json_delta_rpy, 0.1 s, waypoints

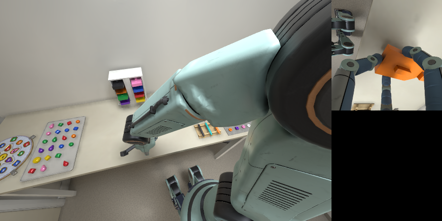R 277 189 70, 20 -5 -98, 95 -25 21, 47, tips 0 -17 148, 34 19 151, -34 18 151. Base. Camera 49 182 612, 57 -22 -79, -37 -93 0

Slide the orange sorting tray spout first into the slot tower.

{"arm": {"position": {"x": 43.4, "y": 17.3, "z": 27.0}, "rotation": {"roll": 0.8, "pitch": 2.3, "yaw": -0.4}, "grip": 0.23, "thumb": {"thumb_x": 0.0, "thumb_y": 2.4, "thumb_z": -0.8}, "index": {"index_x": -6.8, "index_y": -2.3, "index_z": -0.9}, "middle": {"middle_x": 6.9, "middle_y": -2.6, "middle_z": -1.3}}, "base": {"forward": -0.1, "left": 0.0, "turn_left": 0.0}}
